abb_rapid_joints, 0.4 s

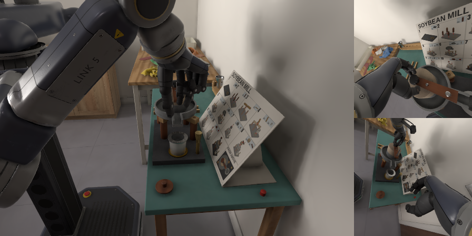R joints 69 86 -47 85 107 -102 -32, 441 -328 1099, 0 0 -100, 55 83 0, 38, tips 15 20 125, 24 73 126, 6 73 125, -10 40 66, -21 39 59. L joints 15 109 -91 99 79 -108 125, 462 74 997, 0 -1 -100, -69 -72 0, 36, tips 15 -21 124, 24 -72 125, 6 -73 126, -10 -41 66, -21 -39 60. Torso joints 516. Base. Camera 414 -720 1301, 6 86 -51, 100 -7 -1
T_ROB_R: MoveAbsJ [68.6,86.4,-47.3,85.2,106.6,-102.4,-32.3], vmax, fine, tool0;
T_ROB_R: g_MoveTo 38.3;
T_ROB_R: Set_thumb [14.8,19.8,124.5];
T_ROB_R: Set_index [24.0,73.2,125.8];
T_ROB_R: Set_middle [6.0,73.1,125.0];
T_ROB_R: Set_ring [-9.8,40.3,65.7];
T_ROB_R: Set_little [-21.0,39.5,59.2];
T_ROB_L: MoveAbsJ [15.4,108.7,-91.4,98.8,78.5,-108.1,125.1], vmax, fine, tool0;
T_ROB_L: g_MoveTo 36.1;
T_ROB_L: Set_thumb [14.9,-21.1,124.1];
T_ROB_L: Set_index [23.5,-72.0,125.2];
T_ROB_L: Set_middle [6.4,-72.6,125.6];
T_ROB_L: Set_ring [-9.9,-40.5,65.7];
T_ROB_L: Set_little [-21.5,-39.5,59.7];
Set_torso [516.5];
Set_base [0.0,0.0,0.0];

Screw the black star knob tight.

T_ROB_R: MoveAbsJ [68.6,86.3,-47.3,85.2,106.6,-102.3,-32.3], vmax, fine, tool0;
T_ROB_R: g_MoveTo 38.4;
T_ROB_R: Set_thumb [14.9,19.2,124.5];
T_ROB_R: Set_ring [-9.8,40.3,65.8];
T_ROB_R: Set_little [-21.6,39.3,58.4];
T_ROB_L: MoveAbsJ [13.2,109.8,-93.4,96.2,81.1,-109.3,128.6], vmax, fine, tool0;
T_ROB_L: g_MoveTo 36.3;
T_ROB_L: Set_thumb [15.0,-20.7,124.0];
T_ROB_L: Set_index [23.5,-72.4,125.3];
T_ROB_L: Set_middle [5.6,-72.4,125.6];
T_ROB_L: Set_ring [-10.0,-40.3,65.5];
T_ROB_L: Set_little [-21.3,-39.5,59.8];
Set_torso [517.4];
Set_base [0.0,0.2,0.0];
